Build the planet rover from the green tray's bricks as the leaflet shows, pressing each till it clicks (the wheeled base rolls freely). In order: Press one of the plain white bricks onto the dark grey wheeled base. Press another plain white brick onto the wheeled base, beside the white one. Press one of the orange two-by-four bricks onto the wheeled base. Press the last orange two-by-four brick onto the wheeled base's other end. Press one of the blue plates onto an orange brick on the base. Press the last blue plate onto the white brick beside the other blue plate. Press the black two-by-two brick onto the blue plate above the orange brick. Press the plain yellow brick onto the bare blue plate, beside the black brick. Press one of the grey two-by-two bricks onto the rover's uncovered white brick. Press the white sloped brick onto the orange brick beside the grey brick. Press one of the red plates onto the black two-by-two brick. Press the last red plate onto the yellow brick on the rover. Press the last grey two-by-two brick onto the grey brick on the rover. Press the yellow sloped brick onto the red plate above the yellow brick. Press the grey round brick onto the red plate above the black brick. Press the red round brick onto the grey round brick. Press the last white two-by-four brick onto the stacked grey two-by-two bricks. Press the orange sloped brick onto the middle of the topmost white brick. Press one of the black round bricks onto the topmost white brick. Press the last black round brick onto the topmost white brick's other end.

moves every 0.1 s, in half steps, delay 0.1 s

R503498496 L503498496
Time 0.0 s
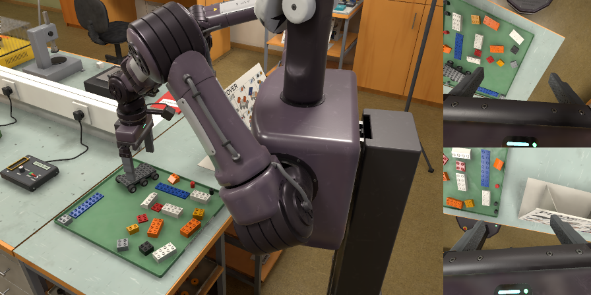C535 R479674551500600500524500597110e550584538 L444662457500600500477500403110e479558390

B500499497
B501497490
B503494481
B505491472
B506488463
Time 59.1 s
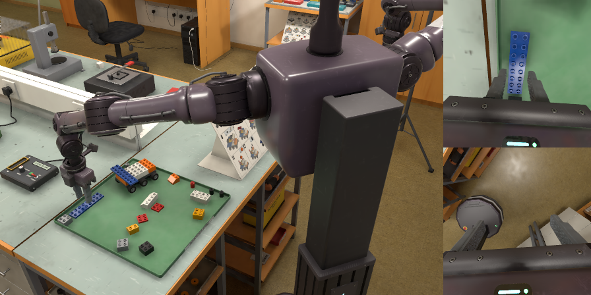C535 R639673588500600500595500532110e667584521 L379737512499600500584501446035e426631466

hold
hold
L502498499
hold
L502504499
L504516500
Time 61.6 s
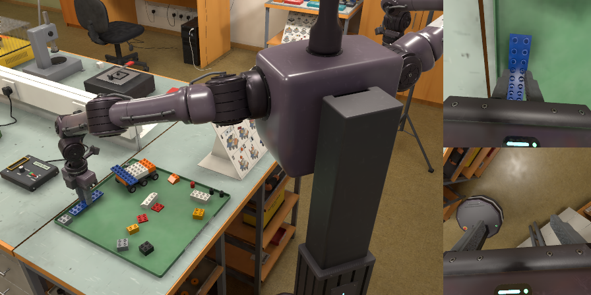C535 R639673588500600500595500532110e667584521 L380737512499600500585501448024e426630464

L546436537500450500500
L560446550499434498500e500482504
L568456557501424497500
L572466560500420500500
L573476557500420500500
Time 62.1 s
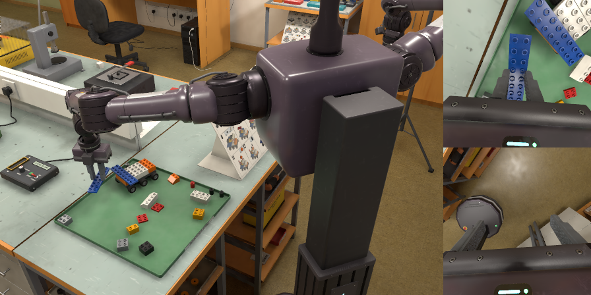C535 R640673588500600500595500532110e667584521 L392723524500600500600500495024e425626463

L571482558500420500500
L566496553500424500500
L559512548502434499500
L539528531502458499500
L518534513500480500500
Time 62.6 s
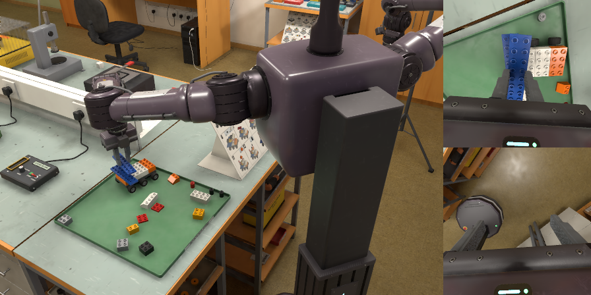C535 R640674588500600500595500532110e667584521 L411721539499600500578500562024e426629471

L504524503500492500500
L502512499
hold
L501500497
hold
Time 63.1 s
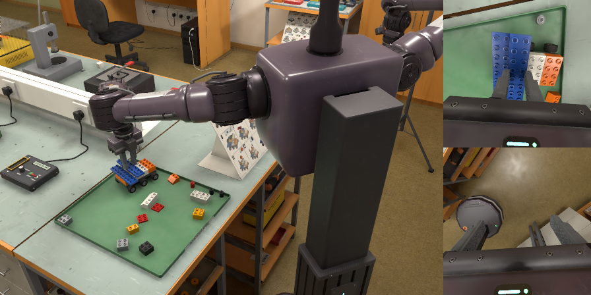C535 R640673588500600500595500532110e667584521 L413726541500600500572500569024e428631474

hold
hold
hold
L500498496500498500500
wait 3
L504504500500502500500
L507508501
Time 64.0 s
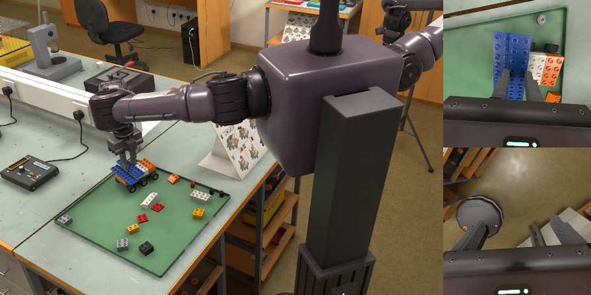C535 R640673588500600500595500532110e667584521 L413726541500600500572500570024e428631473

L504508500
L501506497
L500506496
L501504497
L502504499
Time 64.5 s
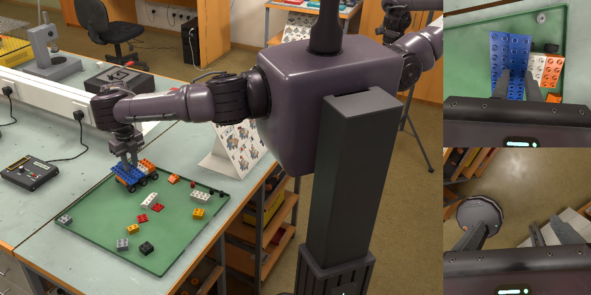C535 R640674588500600500595500532110e667584521 L414729541500600500572501569024e428632474

L502504499
L499506498
L499508498
hold
L498508496
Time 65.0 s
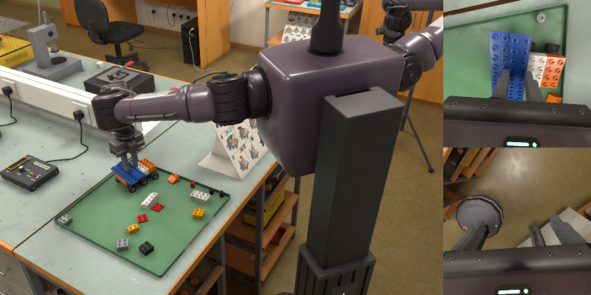C535 R640674588500600500595500532110e667584521 L414729541500600499572501569024e428633475

hold
hold
hold
L498506496
L498504496
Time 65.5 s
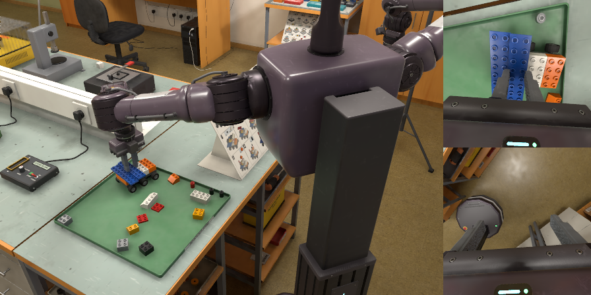C535 R640674588500600500595500532110e667584521 L414729541499600499572501569024e428633475

L498500496
L499498498
L500496500503502501500
hold
L502500499
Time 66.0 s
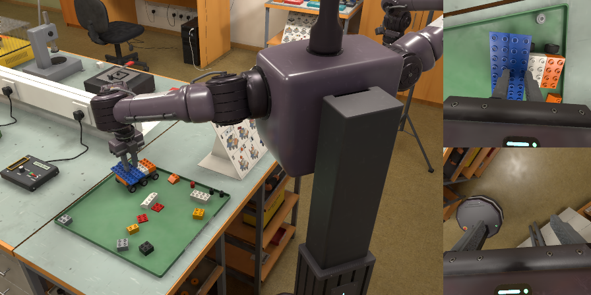C535 R640673588500600500595500532110e667584521 L414729542499600500573500569024e428632474

L502502499
L501504497
L501504497500500500500
L501506497
L501508497
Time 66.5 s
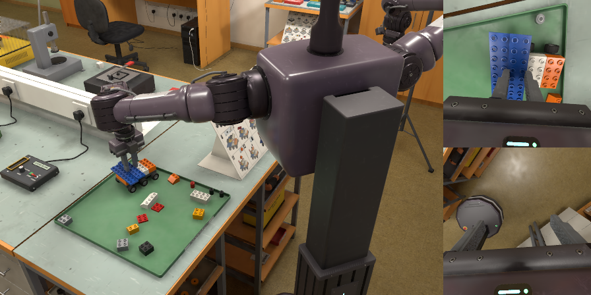C535 R640674588500600500595500532110e667584521 L414729542499600500573500569024e428633474

hold
hold
hold
L500506496
L500502496
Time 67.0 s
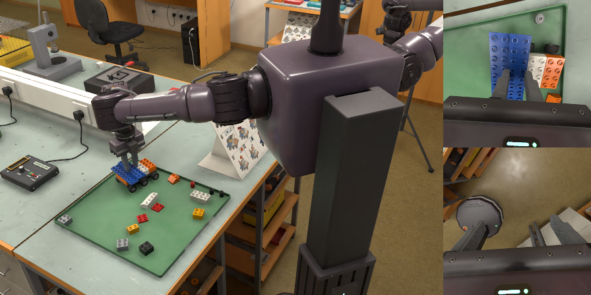C535 R640674588500600500595500532110e667584521 L414729542499600500573501569024e428633475

L500500496
L501498497
L501496497
L504496498
L504500498
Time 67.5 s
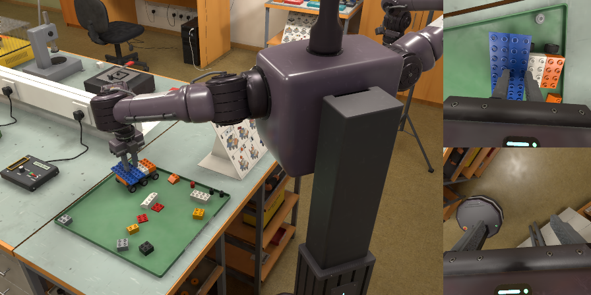C535 R640673588500600500595500532110e667584521 L414729542499600500573500569024e428633474

L501502497
L499502498
L501502497
L501504497
L501504497
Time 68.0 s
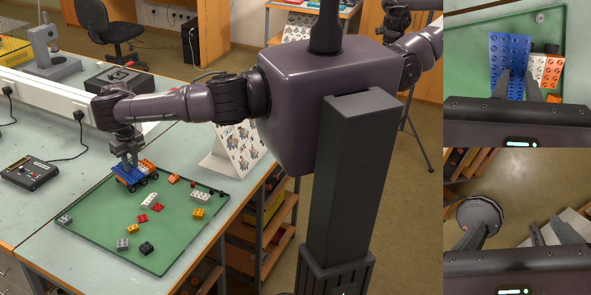C535 R640673588500600500595500532110e667584521 L414729542499600500573500569024e428633474

hold
hold
hold
hold
L501500497
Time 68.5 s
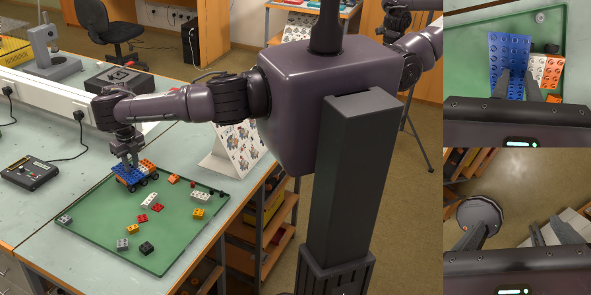C535 R640674588500600500595500532110e667584521 L414730542499600500573500569024e428633474

L501498497500500500510
L499498498500500500507
hold
hold
hold
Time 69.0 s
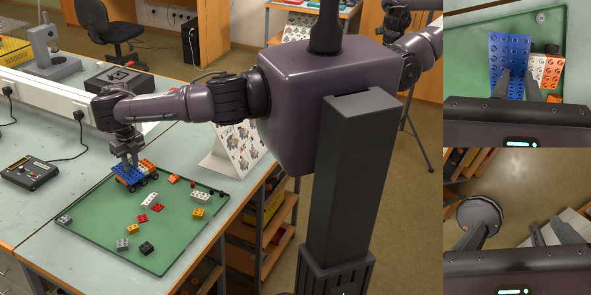C535 R640673588500600500595500532110e667584521 L414729542499600500573500569024e428633474

hold
hold
L501498497
L501496497
L501492497
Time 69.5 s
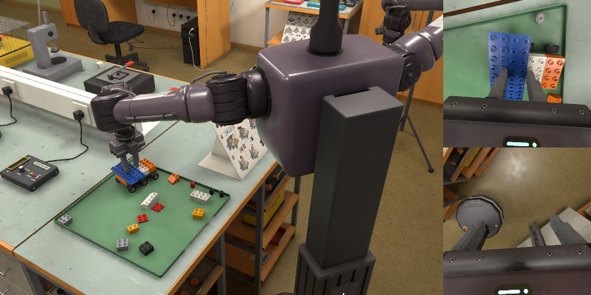C535 R640673588500600500595500532110e667584521 L414729542499600500573500569031e428633474

L501488497
L501490497
hold
hold
L501500497500500500482
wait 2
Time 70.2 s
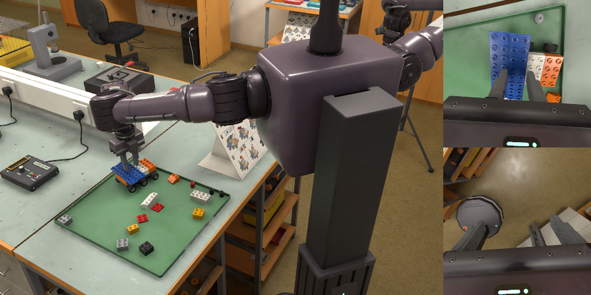C535 R640673588500600500595500532110e667584521 L414728542499600500573500569031e428632474

hold
hold
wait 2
L499502498
L499506498
L501510497
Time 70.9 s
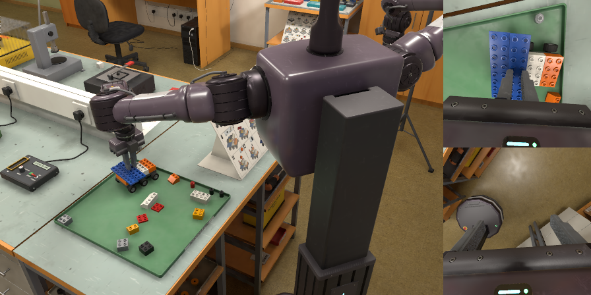C535 R640673588500600500595500532110e667584521 L414728542499600500573500569013e428632474

L501512497
L500518496
L502524495
hold
L499520494
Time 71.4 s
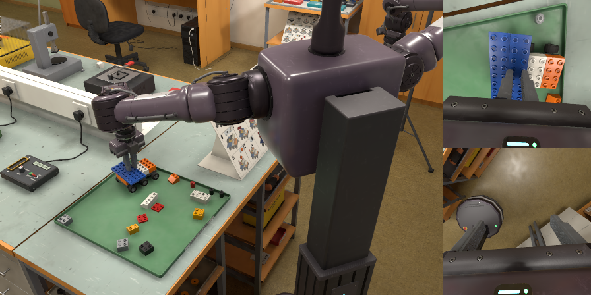C535 R640674588500600500595500532110e667584521 L414730542499600501573500569013e428633474

hold
hold
L499502494
L497488495
L498486496
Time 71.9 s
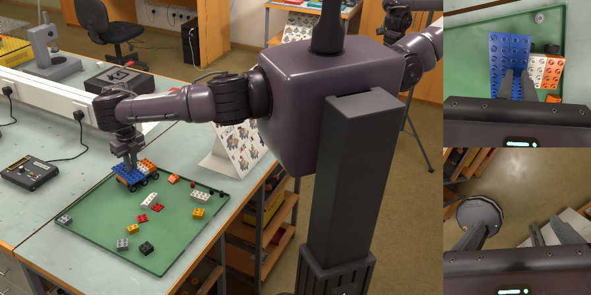C535 R640674588500600500595500532110e667584521 L414730542499600500573500569013e428633474

L501488497
hold
hold
L506492481
L513486460
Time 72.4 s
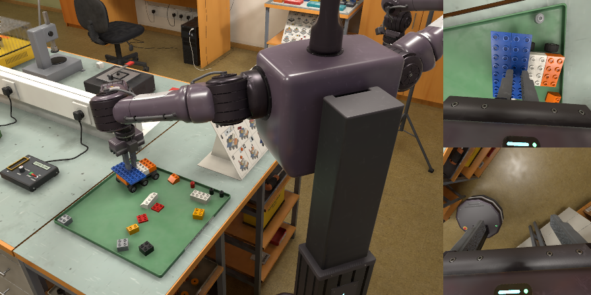C535 R640673588500600500595500532110e667584521 L414728542499600500573500569013e428632474

L518488432
L523494411500498500531
L525498401
L528502402
L528506402
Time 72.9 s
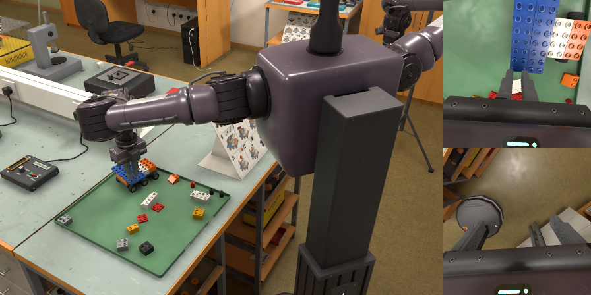C535 R640673588500600500595500532110e667584521 L420726520499600500572501569013e425626450

L528506402
L528508402
L529510399499498498500
L527510400e519464433
L528512402e525464435
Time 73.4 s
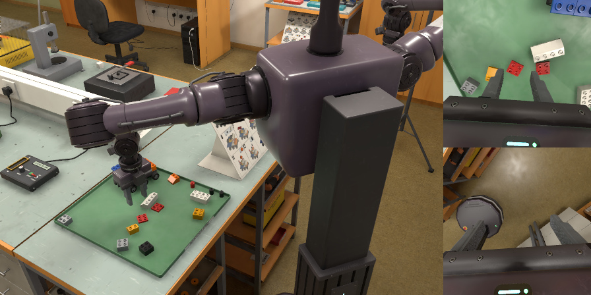C535 R640673588500600500595500532110e667584521 L427728496499600500572501570044e428617433

L528514402
L526516403
L524520408
L523522418502498499500
L515524442
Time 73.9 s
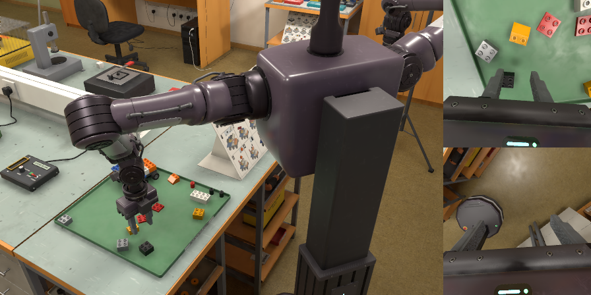C535 R640673588500600500595500532110e667584522 L434732469500600500571501570044e435607419

L508526469500500500500
L504518487
hold
hold
hold
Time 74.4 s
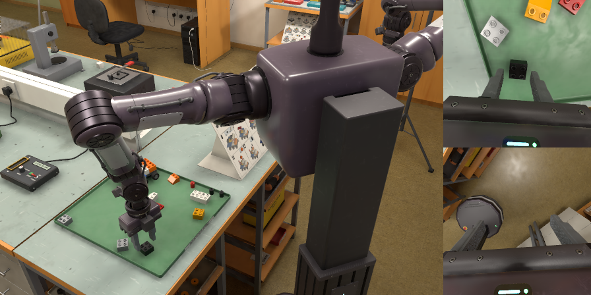C535 R640673588500600500595500532110e667584522 L437737461500600500571500570044e436605418

L502512499
L503526501
L503530501
L500526500
L499514498
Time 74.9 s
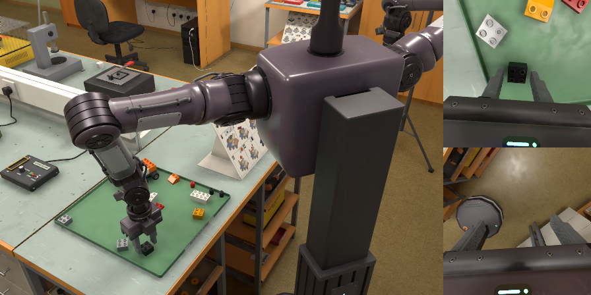C535 R640673588500600500595500532110e667584522 L437742461500600500571500571044e434608421

hold
hold
L501498497500500500460
L502500499500500500460
L500500500500500500460
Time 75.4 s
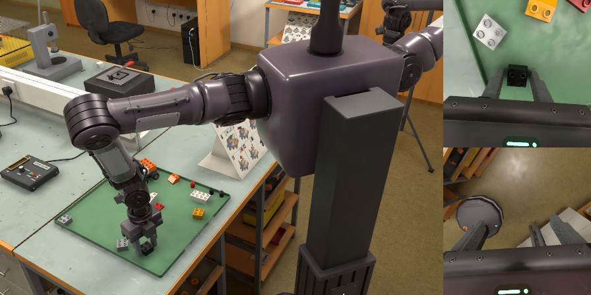C535 R640673588500600500595500532110e667584522 L437744461500600500571500571044e433609422

hold
L501498497500500500460
L501498497
hold
hold
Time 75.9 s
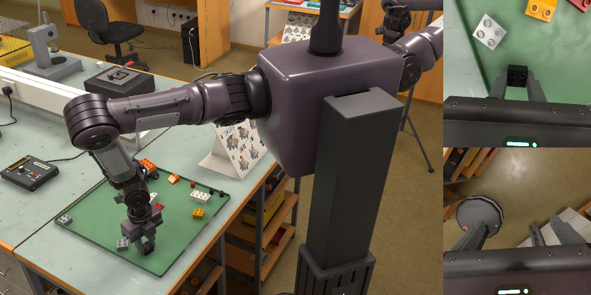C535 R640673588500600500595500532110e667584522 L437744461500600500571500571030e433609422

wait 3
L497484508
L492466520e510494481
L483462545
L474464570
L468468582
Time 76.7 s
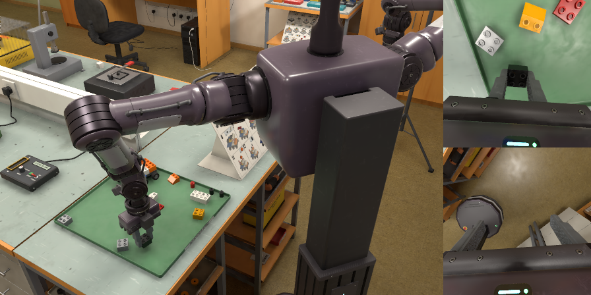C535 R640673588500600500595500532110e667584522 L434737469500600500571500570030e433610422

L467470587500502500500
L465472588
L465472588
L468474589
L468476589
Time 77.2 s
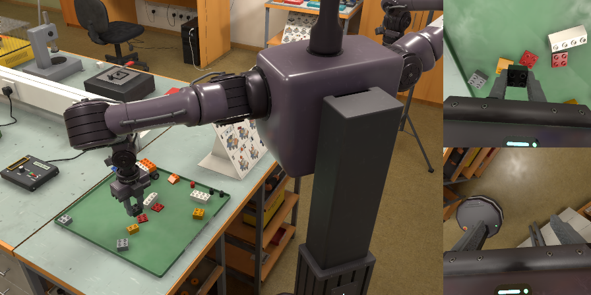C535 R640673588500600500595500532110e667584521 L425730491500600500572500570030e429616431

L466478590
L466480590
L466480590
L465482588501502502500e495518581
L466486586
